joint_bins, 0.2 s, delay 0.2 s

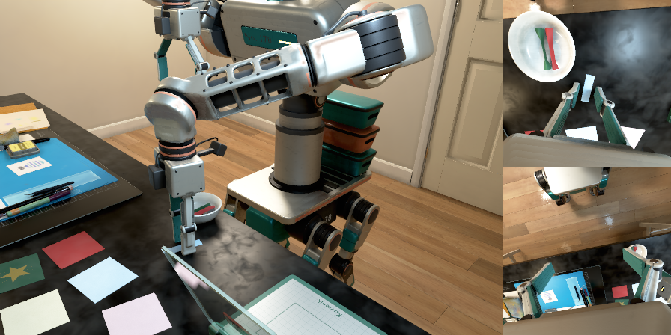R joints 138 10 -96 97 -94 105 -129, 494 7 979, 0 0 -100, 0 100 0, 144. L joints -58 147 62 80 130 -86 51, 691 269 769, 0 0 -100, 27 96 0, 36. Torso joints 154. Camera 1064 839 1244, -63 -65 -43, -72 69 1

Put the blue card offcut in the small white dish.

128 128 128 128 128 128 128 255 127 127 130 128 127 127 129 29 128
